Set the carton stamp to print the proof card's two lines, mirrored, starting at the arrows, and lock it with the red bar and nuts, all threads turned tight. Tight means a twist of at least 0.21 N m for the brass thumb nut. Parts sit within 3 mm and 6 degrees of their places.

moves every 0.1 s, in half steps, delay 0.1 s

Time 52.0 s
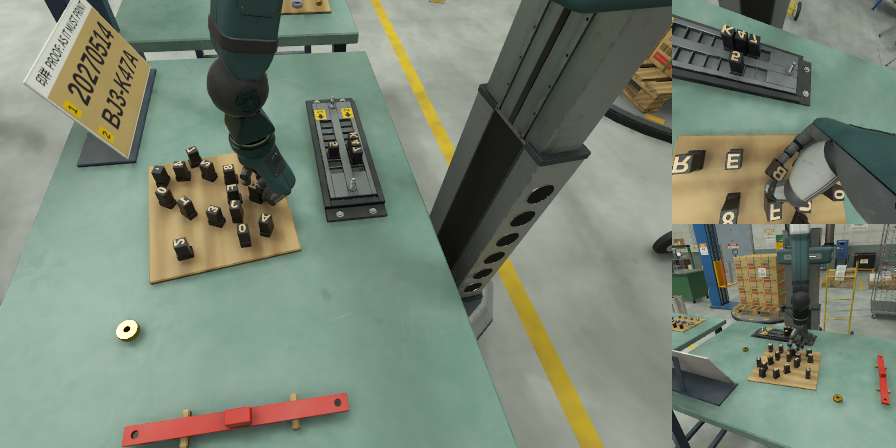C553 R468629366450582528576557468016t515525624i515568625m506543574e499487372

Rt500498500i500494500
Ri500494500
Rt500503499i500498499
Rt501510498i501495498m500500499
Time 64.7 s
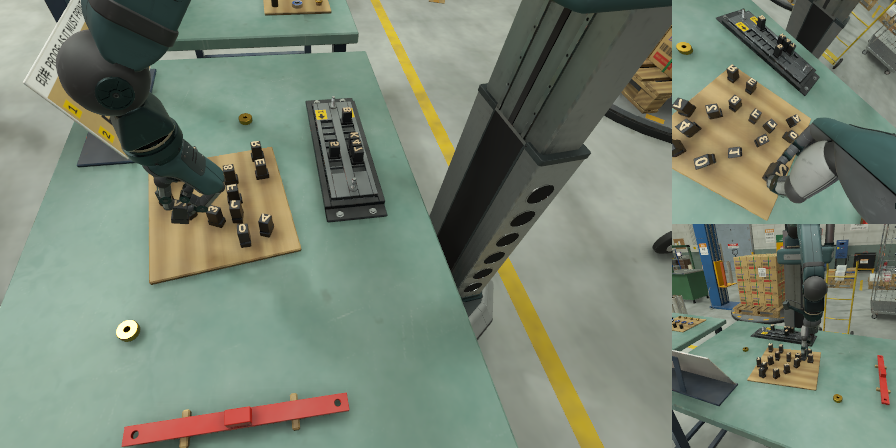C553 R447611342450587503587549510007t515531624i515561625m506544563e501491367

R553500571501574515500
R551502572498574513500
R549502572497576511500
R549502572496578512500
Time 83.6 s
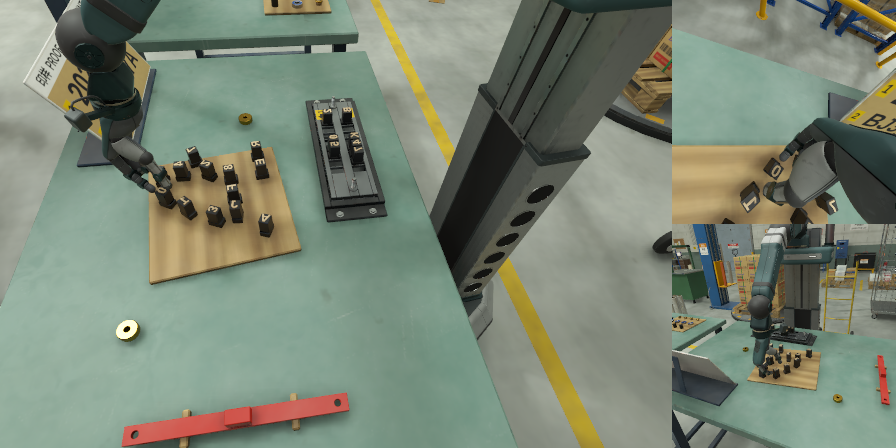C553 R426624362550583475423556530022t515521625i515573625m506543574e491511389

R500520500t500506500i500496500
R500510500
R500504500i500495500
Rt500505500i500495500
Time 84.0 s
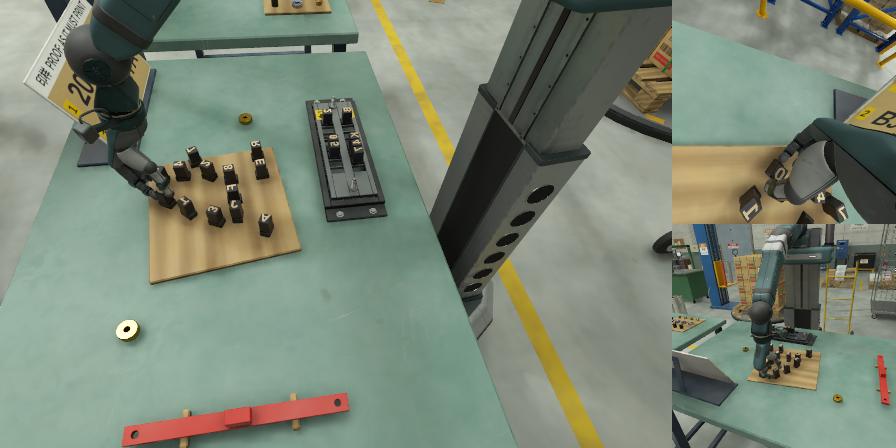C553 R426628362550583475423556530016t515526625i515570625m506543574e492517389

Rt500505500i500495500
Rt500505500i500495500
Rt500501500i500499500
Rt500505498i500494498m500500499
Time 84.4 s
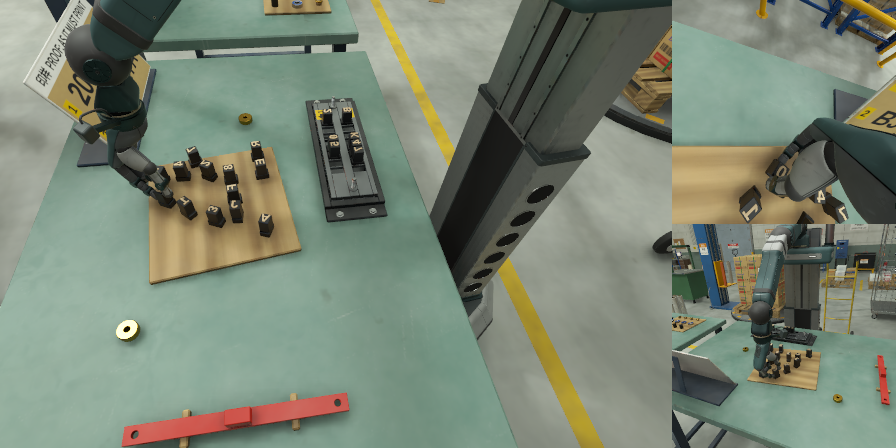C553 R425628362550583475423556530011t515529625i515567626m506543574e492517390

Rt500510497i501489497m500500497
Rt501513496i502487496
Rm500500497
Rt501511497i502489497m500500497
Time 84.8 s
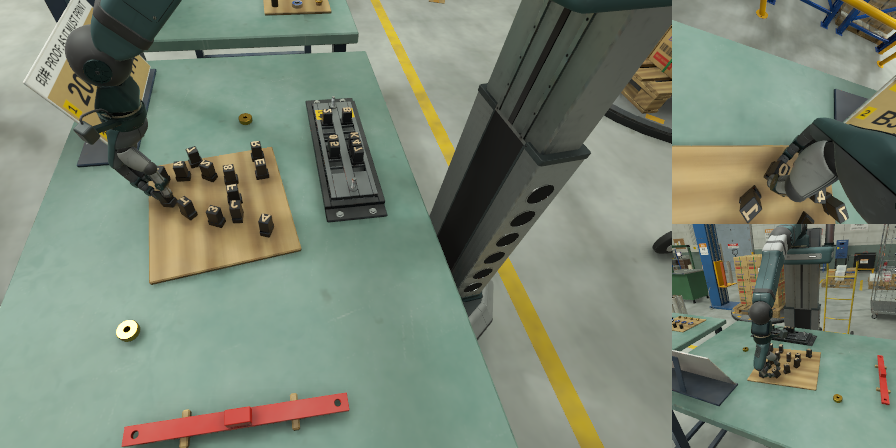C553 R426628362550583475423556530006t515532624i516563625m506543571e492517389

R500500500i501489497m500500497
R500496500m500500497
R500476500m500500497
R503452501
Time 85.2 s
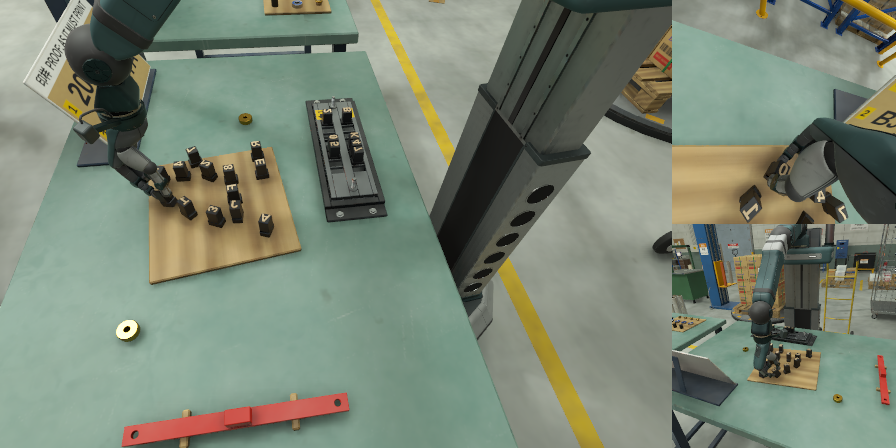C553 R426628362550583475423556530006t515532624i515563625m506543568e492517389

R514426510499496504500t501511497m500500497
R533416523500490506500
R562438543499484511500
R586472558501478515500i502488497m500501498
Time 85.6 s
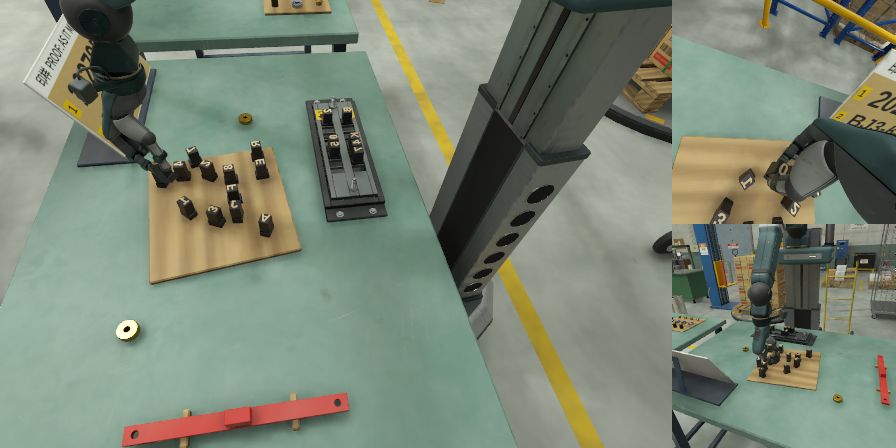C553 R430613365547585477419552526006t515532624i515564625m506543565e491495390

R598492567501474516500
R600498566503474516500
R600500566505476515500
R600502566505476515500
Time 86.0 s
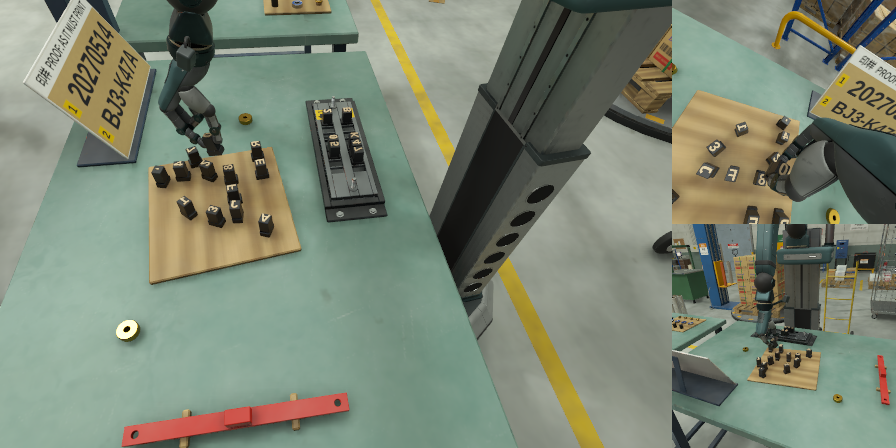C553 R451611379539591486409541510006t515532624i516563625m506544563e494474395

R600502566508478516500
R600500566508480516500
R600500566509482516500
R597500565510482518500
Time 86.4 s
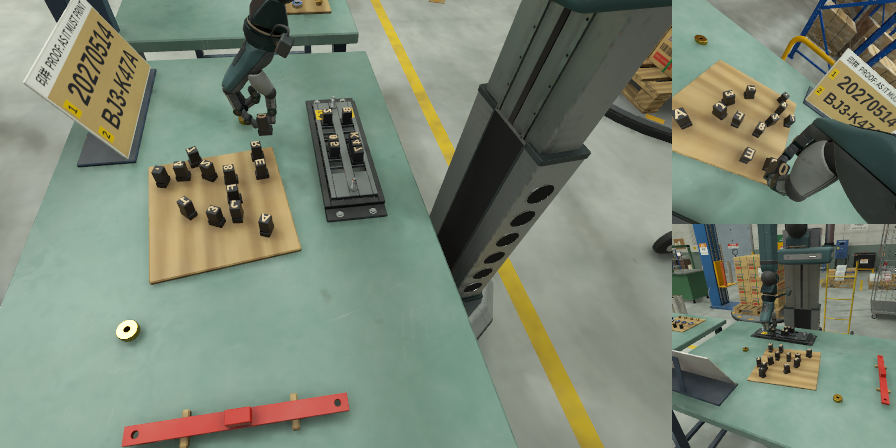C553 R472611394528596496404528497006t515532624i516563625m506544563e496466401

R595502566512484517500
R590502563511488515500
R576502553511492513500
R560502541509494510500
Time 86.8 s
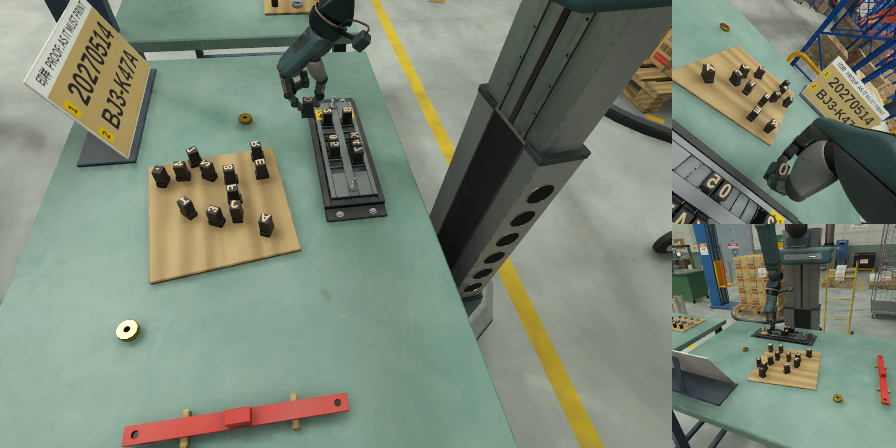C553 R492611408515599507402516489006t515532624i516563625m506544563e495467409

R539504529508496506500
R525506519506498504500
R514510512
R511514509503500501500
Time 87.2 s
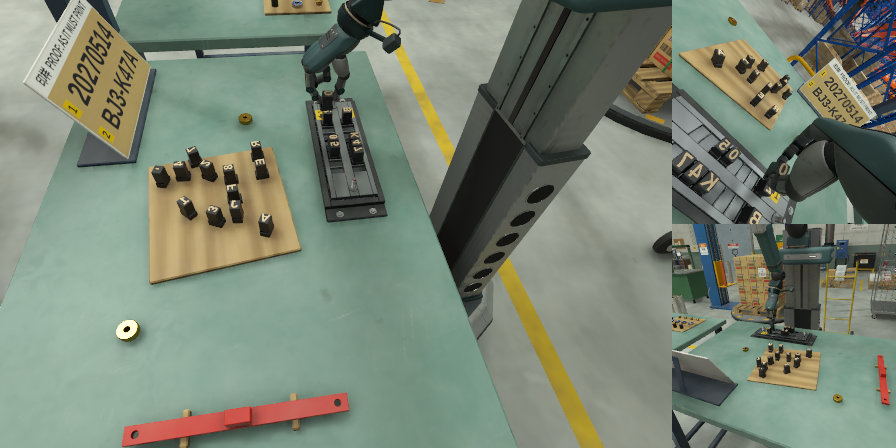C553 R499612413510599512402512487006t515532624i516563625m506544563e492472415

R506516504
R503516501
R500510500
R498504501
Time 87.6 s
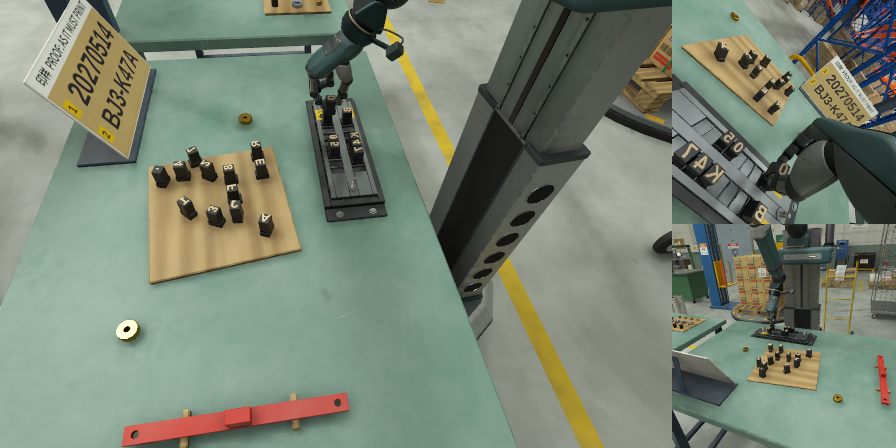C553 R501615414510599513402512487006t515532624i516563625m506544563e491477416

hold
hold
R499520498
R499540496499502503500
R499542498
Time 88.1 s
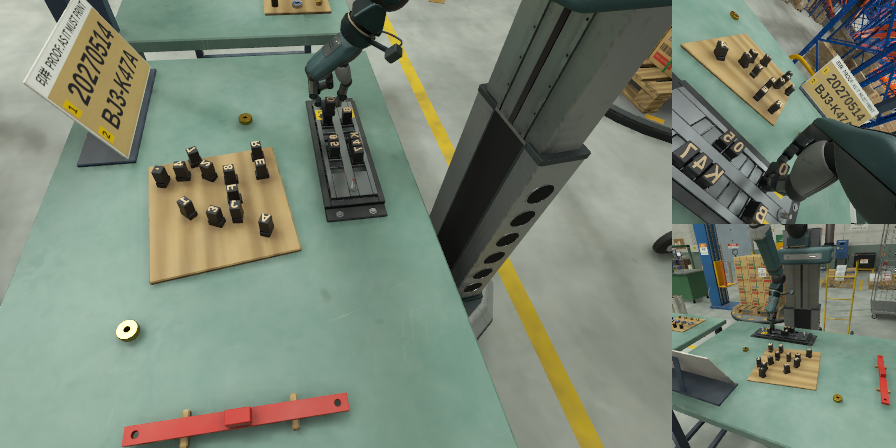C553 R500617414510599513402512487006t515532624i516563625m506544563e490479416

R499534503500502500500
R499524504500502500500
R501514502
R505508496
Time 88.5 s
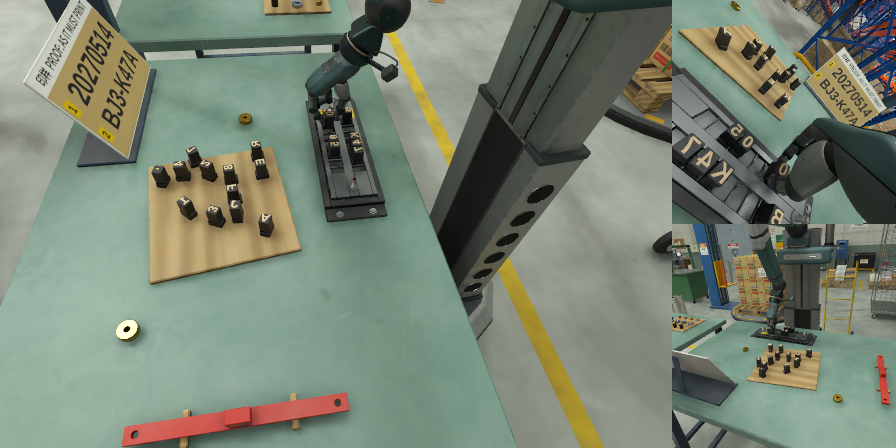C553 R500625414509599512401511488006t515532624i516563625m506544563e489488417

R506504494500498500500
R505506496
R500508500
R497508503
